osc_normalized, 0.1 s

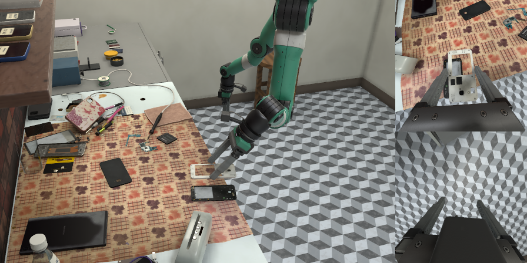R 274 -327 533, 0 0 -100, 0 -100 0, 80. L 167 498 834, 59 18 -79, 29 -96 0, 67. Base. Camera -18 1420 1562, 21 -82 -54, -97 -25 0

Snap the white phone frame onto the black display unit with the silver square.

[0.000, 0.000, 0.000, 0.000, 0.000, 0.000, -1.00, -0.012, 0.049, -0.050, 0.000, 0.000, 0.000, -0.44, 0.000, 0.000, 0.000]
